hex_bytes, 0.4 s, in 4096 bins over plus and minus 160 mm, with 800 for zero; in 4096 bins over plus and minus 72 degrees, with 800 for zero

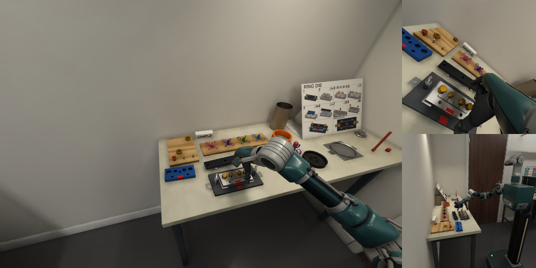R 160 486 395, -1 100 4, -25 -4 97, 70, tips 15 -12 123, 15 103 125, 6 43 74, -10 40 66, -21 39 60. Base. Head -11 38. Camera 552, 0 62 79, 100 0 0

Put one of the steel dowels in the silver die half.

8A98A380B7FB7FD7A277480C8D080A7FF73E81B800800800800800800800800800800800800800800
